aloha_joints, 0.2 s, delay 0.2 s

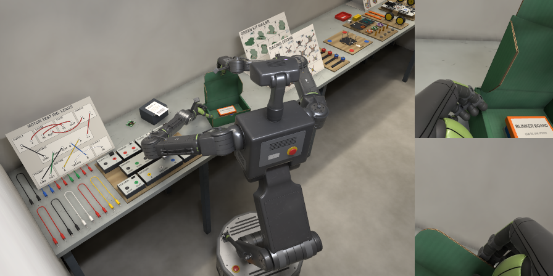R joints 99 17 -89 93 39 -79 80, 607 3 1103, 42 0 -91, 91 1 42, 10, tips 16 33 124, 21 57 126, 4 59 125, -12 59 122, -27 61 109. L joints 62 59 -81 108 60 -19 83, 512 118 926, 3 -82 -57, -100 -7 4, 67, tips 17 -6 124, 21 -87 126, 3 -88 125, -12 -88 122, -27 -87 110. Torso joints 410. Base. Camera -948 605 2212, 68 -22 -69, -34 -94 -3
[1.076, 1.036, -1.407, 1.882, 1.044, -0.338, 1.440, 0.69, 0.017, -0.006, 0.124, 0.021, -0.087, 0.126, 0.003, -0.088, 0.125, -0.012, -0.088, 0.122, -0.027, -0.087, 0.110, 1.734, 0.302, -1.559, 1.631, 0.680, -1.376, 1.403, 0.10, 0.016, 0.033, 0.124, 0.021, 0.057, 0.126, 0.004, 0.059, 0.125, -0.012, 0.059, 0.122, -0.027, 0.061, 0.109, 0.410, 0.000, 0.000, 0.000]

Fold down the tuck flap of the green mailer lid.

[1.067, 1.023, -1.425, 1.862, 1.043, -0.346, 1.426, 0.65, -0.002, -0.011, 0.122, 0.015, -0.091, 0.125, 0.005, -0.088, 0.125, -0.012, -0.088, 0.122, -0.027, -0.090, 0.109, 1.733, 0.301, -1.559, 1.625, 0.681, -1.372, 1.400, 0.00, 0.015, 0.036, 0.124, 0.021, 0.051, 0.125, 0.004, 0.052, 0.125, -0.012, 0.051, 0.122, -0.027, 0.057, 0.110, 0.410, 0.000, 0.000, 0.000]
